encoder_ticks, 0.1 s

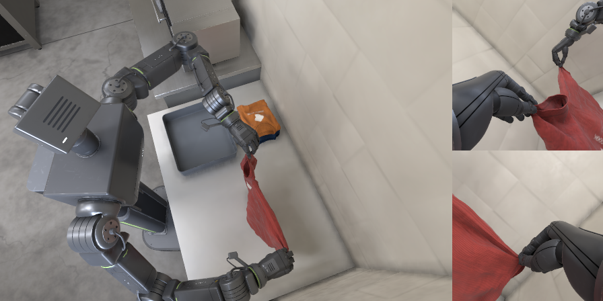R joints 16 31 4 109 -123 55 162, 581 -261 365, 51 25 -82, 74 36 57, 0, tips 13 37 104, 17 42 105, 3 41 107, -10 38 103, -23 40 92. L joints 75 55 -74 129 51 -38 37, 484 40 443, 32 -38 -87, -56 67 -49, 0, tips 14 -38 105, 19 -45 106, 2 -39 106, -10 -38 102, -23 -40 91. Torso joints 897. Base. Camera 441 -277 1208, -4 40 -92, 100 -1 -5
2225,2403,2093,3293,643,2673,3888,0,13,37,104,17,42,105,3,41,107,-10,38,103,-23,40,92,2900,2673,1202,3512,2624,1614,2474,0,14,-38,105,19,-45,106,2,-39,106,-10,-38,102,-23,-40,91,897,0,0,2048

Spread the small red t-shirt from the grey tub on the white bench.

2302,2382,2064,3256,613,2684,3903,0,15,59,94,16,27,99,4,32,102,-10,39,103,-23,40,92,2951,2663,1208,3459,2701,1595,2440,0,16,-64,93,16,-28,99,4,-32,102,-10,-38,102,-23,-41,91,897,0,0,2048
